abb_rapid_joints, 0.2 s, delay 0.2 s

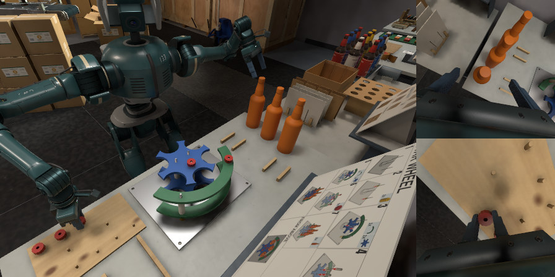R joints 105 82 -126 106 -94 69 -50, 374 -441 21, 0 0 -100, 96 -29 0, 29. L joints 140 105 -97 132 -95 108 43, 313 453 303, 50 18 -85, 35 -94 0, 110. Torso joints 367. Base. Camera 919 -362 724, -57 49 -65, 63 78 3
T_ROB_R: MoveAbsJ [104.6,82.1,-125.6,105.7,-94.1,69.1,-49.6], vmax, fine, tool0;
T_ROB_R: g_MoveTo 28.8;
T_ROB_L: MoveAbsJ [140.4,105.0,-96.9,132.0,-95.1,107.5,42.9], vmax, fine, tool0;
T_ROB_L: g_MoveTo 110.0;
Set_torso [367.3];
Set_base [0.0,0.0,0.0];

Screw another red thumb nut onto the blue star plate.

T_ROB_R: MoveAbsJ [108.8,80.2,-119.5,112.2,-90.9,78.8,-64.9], vmax, fine, tool0;
T_ROB_R: g_MoveTo 0.0;
